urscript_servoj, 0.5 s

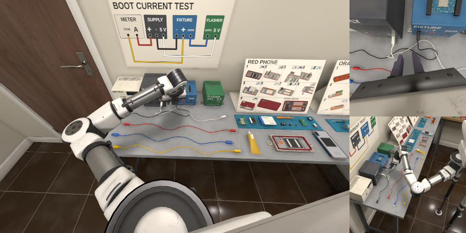R joints -40 82 81 116 -61 -94 -72, 760 -124 112, 45 1 -89, 2 -100 0, 24. Torso joints 627. Camera 245 -18 596, 64 -15 -76, -24 -97 0
servoj([-0.7054, 1.4285, 1.4172, 2.0299, -1.0583, -1.6455, -1.2653])
rq_move(200)
set_torso([0.627])

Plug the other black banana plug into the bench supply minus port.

servoj([-0.8052, 1.4273, 1.4122, 1.9668, -1.0326, -1.7451, -1.4701])
